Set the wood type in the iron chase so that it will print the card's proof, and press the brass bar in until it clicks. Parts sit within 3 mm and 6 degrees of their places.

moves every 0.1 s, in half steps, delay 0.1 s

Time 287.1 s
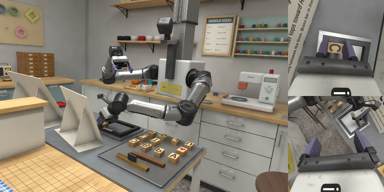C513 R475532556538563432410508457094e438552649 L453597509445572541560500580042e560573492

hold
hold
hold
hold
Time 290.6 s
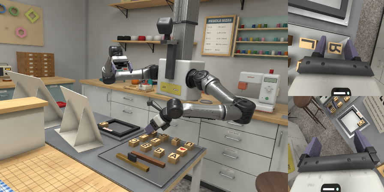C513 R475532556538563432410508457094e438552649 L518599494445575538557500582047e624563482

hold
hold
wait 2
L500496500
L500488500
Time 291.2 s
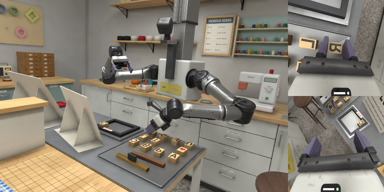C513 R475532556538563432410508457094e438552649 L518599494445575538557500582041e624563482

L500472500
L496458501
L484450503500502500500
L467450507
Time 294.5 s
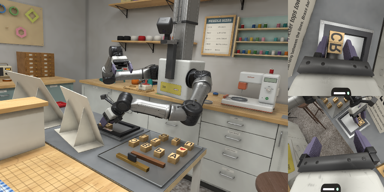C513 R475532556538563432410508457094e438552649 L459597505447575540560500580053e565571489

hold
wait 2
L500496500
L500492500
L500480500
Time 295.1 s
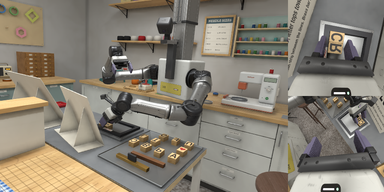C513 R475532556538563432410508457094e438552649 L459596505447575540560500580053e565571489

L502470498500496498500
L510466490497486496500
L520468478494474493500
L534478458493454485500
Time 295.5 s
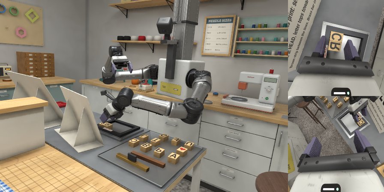C513 R475532556538563432410508457094e438552649 L461589503445577533552500586053e567567486

L550488443494436479500
L560496433493424477500
L567502427497418476500
L568504425500416478500
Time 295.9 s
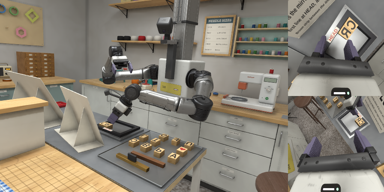C513 R475532556538563432410508457094e438552649 L472588489449586502503500600053e576561481

L570504425504416479500
L574502422505414483500
L576502423505414487500
L577502425504414491500
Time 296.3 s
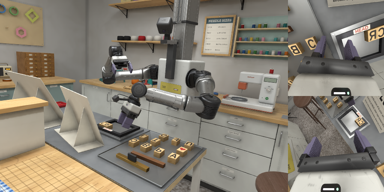C513 R475532556538563432410508457094e438552649 L485588475464591480451500587053e582559480

L579502427503414495500
L581500428500414498500
L582500430496416501500
L584500430492416502500
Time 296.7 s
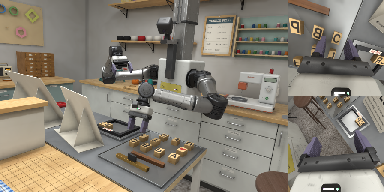C513 R475532556538563432410508457094e438552649 L504588458486592463407500536053e591558478

L585500434488416502500
L583498436482414500500
L581496439479414496500
L578498441478416492500e501480496
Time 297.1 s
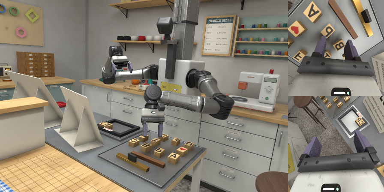C513 R475532556538563432410508457094e438552649 L522588445512587452403500476053e596558477

L578500443475416489500e496456493
L575504446476420484500e484450493
L568512452480426482500e471454496
L550522465485444485500e471476500
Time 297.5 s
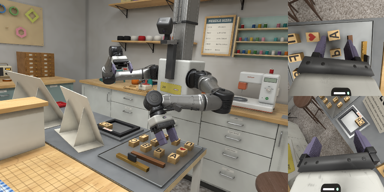C513 R475532556538563432410508457094e438552649 L537589433548576456432501427053e593549476

L532524477489462488500e472490502
L514522491496482493500e482494502
L505514497500492498500e490494500
Le496494499
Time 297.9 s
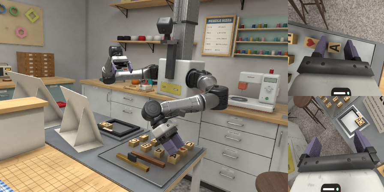C513 R475532556538563432410508457094e438552649 L542593430560571463447500415053e590547476

hold
L498500500500502500500
hold
L500502500
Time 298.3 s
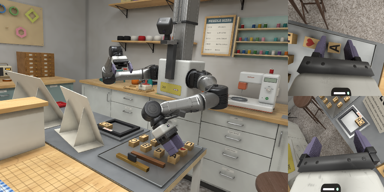C513 R475532556538563432410508457094e438552649 L542593430559571462446500416053e589547476

L500506500
L498510500
L498518500
L498526500500502500477
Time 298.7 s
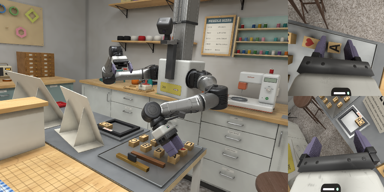C513 R475532556538563432410508457094e438552649 L541595430559571462446500416053e589548476

L500522500
L500512500
hold
hold
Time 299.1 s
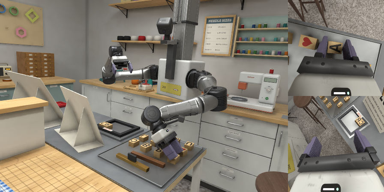C513 R475532556538563432410508457094e438552649 L541599430559571462446500416041e589549477

hold
hold
L500494500
L500486500
L500470500
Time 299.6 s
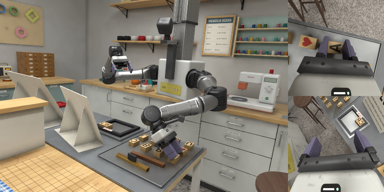C513 R475532556538563432410508457094e438552649 L541597430559571462446500416041e589549477

L498456502500502502500
L491448508503512504500
L480450514506526507500
L462464526511546512500
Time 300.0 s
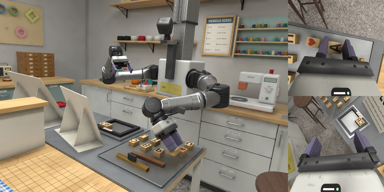C513 R475532556538563432410508457094e438552649 L539588432553573458438500421041e592544476

L447480539518562517500
L436494548524576516500
L431502553525582513500
L427504554525584511500
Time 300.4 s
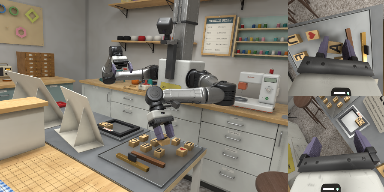C513 R475532556538563432410508457094e438552649 L527585441521584451408501462041e598543475

L424504556524586507500e502496500
L422504559521586502500e490496500
L423504563516586499500e486496501
L423504565512586498500
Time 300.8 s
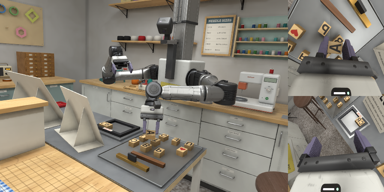C513 R475532556538563432410508457094e438552649 L511586453492591460402501522041e597542475

L425502564508586498500
L426502566502586502500
L426498570499584504500
L429498572495584507500
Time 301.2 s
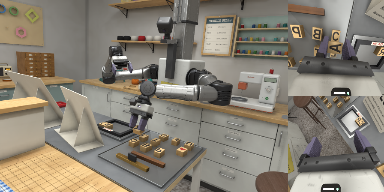C513 R475532556538563432410508457094e438552650 L496586467471592474433500574041e591543476

L431498571494584511500
L433498571493586516500e476506503
L437498570496586521500
L439496570499584525500
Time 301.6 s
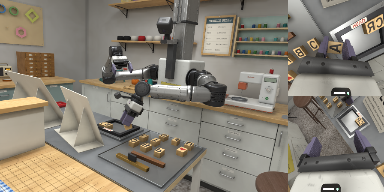C513 R475532556538563432410508457094e438552649 L482586482452587494488500599041e586545477

L441496569502584528500
L444502566506580529500
L451510559509574527500
L462516544510556520500
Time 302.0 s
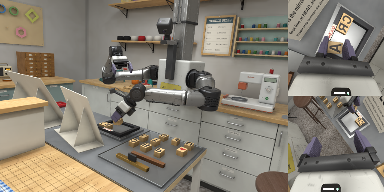C513 R475532556538563432410508457094e438552649 L470586496442576529544500590041e579552479

L475518529507538515500
L489514515504520507500
L497508505
L500502500
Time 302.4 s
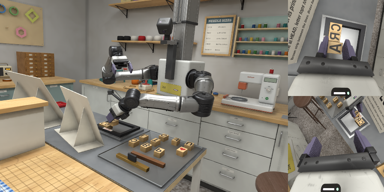C513 R475532556538563432410508457094e438552649 L467589500444571542560500580041e575557481

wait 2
L500502500
L500506500
L500514500
L500522500
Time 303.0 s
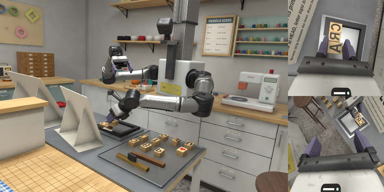C513 R475532556538563432410508457094e438552649 L467590500444571542559500580041e575558481

L500526500
L500528500
L496522499
L491516498
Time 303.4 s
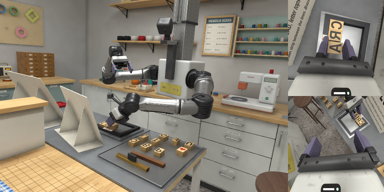C513 R475532556538563432410508457094e438552649 L467595500444571542559500580041e575561481

L492510500
L494504499500500500512
hold
hold
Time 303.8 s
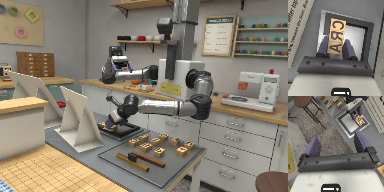C513 R475532556538563432410508457094e438552649 L466597500444571542560500580041e573561482

hold
hold
hold
hold
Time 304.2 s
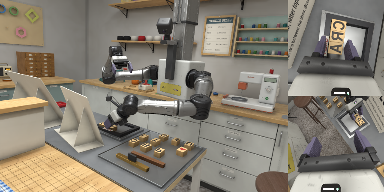C513 R475532556538563432410508457094e438552649 L465597500444571542560500580053e573561482

hold
L500496500
L500492500
L500480500
